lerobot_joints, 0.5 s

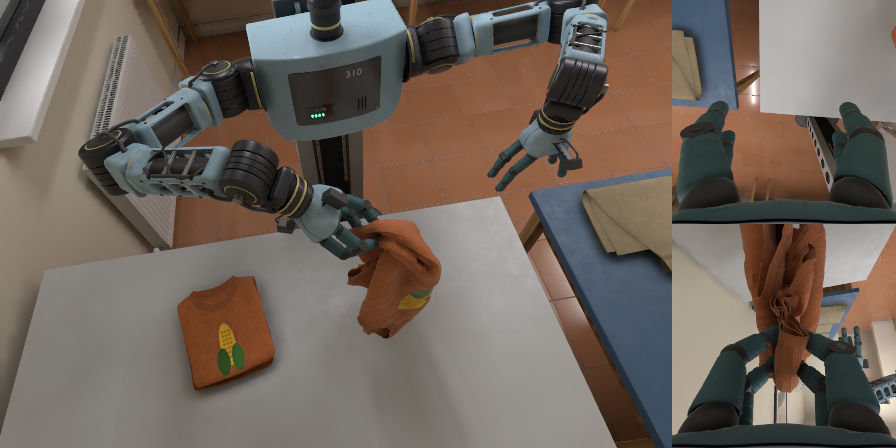R joints 103 48 -80 103 112 -60 -102, 504 -34 1198, 26 69 -68, -94 35 0, 4, tips 19 -8 132, 19 12 132, -19 9 132, -19 -9 132. L joints 144 79 -126 119 107 -100 129, 380 335 1097, 0 0 -100, 0 -100 0, 112, tips 19 66 131, 19 -66 131, -19 -66 131, -19 66 131. Torso joints 715. Base. Camera 810 -125 1753, -53 7 -84, 23 97 -6
{"right_j1.pos": 102.7, "right_j2.pos": 47.5, "right_j3.pos": -79.6, "right_j4.pos": 103.5, "right_j5.pos": 112.3, "right_j6.pos": -60.2, "right_j7.pos": -101.9, "right_grip.pos": 3, "right_thumb_x.pos": 18.6, "right_thumb_y.pos": -7.5, "right_thumb_z.pos": 131.8, "right_index_x.pos": 18.6, "right_index_y.pos": 12.2, "right_index_z.pos": 131.8, "right_middle_x.pos": -18.6, "right_middle_y.pos": 9.2, "right_middle_z.pos": 132.2, "right_ring_x.pos": -18.6, "right_ring_y.pos": -8.6, "right_ring_z.pos": 131.8, "left_j1.pos": 143.6, "left_j2.pos": 78.5, "left_j3.pos": -125.6, "left_j4.pos": 119.2, "left_j5.pos": 106.8, "left_j6.pos": -100.4, "left_j7.pos": 128.9, "left_grip.pos": 100, "left_thumb_x.pos": 18.6, "left_thumb_y.pos": 66.1, "left_thumb_z.pos": 131.0, "left_index_x.pos": 18.6, "left_index_y.pos": -66.1, "left_index_z.pos": 131.0, "left_middle_x.pos": -18.6, "left_middle_y.pos": -66.1, "left_middle_z.pos": 131.0, "left_ring_x.pos": -18.6, "left_ring_y.pos": 66.1, "left_ring_z.pos": 131.0, "t1.pos": 715.0, "forward.pos": 0.0, "left.pos": 0.0, "turn_left.pos": 0.0}

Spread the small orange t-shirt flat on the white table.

{"right_j1.pos": 104.9, "right_j2.pos": 46.3, "right_j3.pos": -72.4, "right_j4.pos": 100.2, "right_j5.pos": 116.7, "right_j6.pos": -57.0, "right_j7.pos": -101.1, "right_grip.pos": 0, "right_thumb_x.pos": 18.6, "right_thumb_y.pos": 22.9, "right_thumb_z.pos": 112.0, "right_index_x.pos": 18.6, "right_index_y.pos": -29.4, "right_index_z.pos": 101.0, "right_middle_x.pos": -18.6, "right_middle_y.pos": -31.8, "right_middle_z.pos": 100.3, "right_ring_x.pos": -18.6, "right_ring_y.pos": 30.2, "right_ring_z.pos": 100.9, "left_j1.pos": 143.6, "left_j2.pos": 78.5, "left_j3.pos": -125.6, "left_j4.pos": 119.1, "left_j5.pos": 106.8, "left_j6.pos": -100.4, "left_j7.pos": 129.0, "left_grip.pos": 100, "left_thumb_x.pos": 18.6, "left_thumb_y.pos": 66.1, "left_thumb_z.pos": 131.0, "left_index_x.pos": 18.6, "left_index_y.pos": -66.1, "left_index_z.pos": 131.0, "left_middle_x.pos": -18.6, "left_middle_y.pos": -66.1, "left_middle_z.pos": 131.0, "left_ring_x.pos": -18.6, "left_ring_y.pos": 66.1, "left_ring_z.pos": 131.0, "t1.pos": 714.6, "forward.pos": 0.0, "left.pos": 0.0, "turn_left.pos": 0.0}
